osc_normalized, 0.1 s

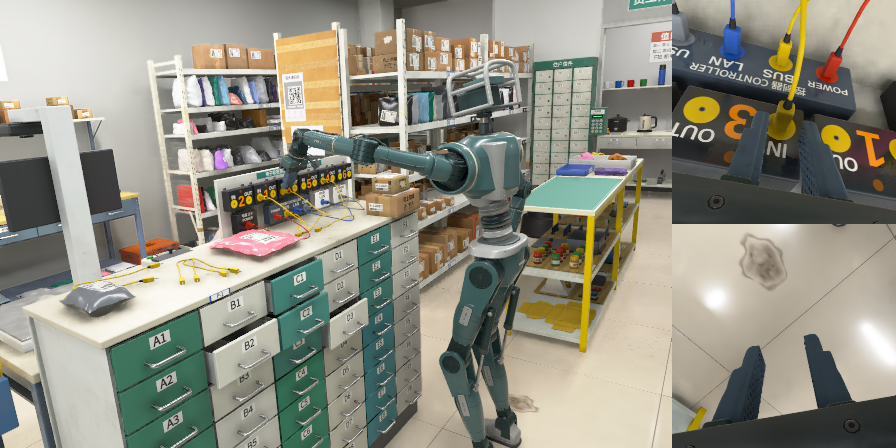R 93 -378 583, -1 -1 -100, 44 90 -1, 34. L 639 438 1209, 46 3 -89, -7 100 0, 26. Base. Camera -747 1786 1515, 63 -74 -24, -77 -64 -6

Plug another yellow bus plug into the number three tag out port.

[0.000, 0.000, 0.000, 0.000, 0.000, 0.000, 0.39, -0.090, 0.001, 0.001, 0.004, 0.007, 0.132, 0.53, 0.000, 0.000, 0.000]
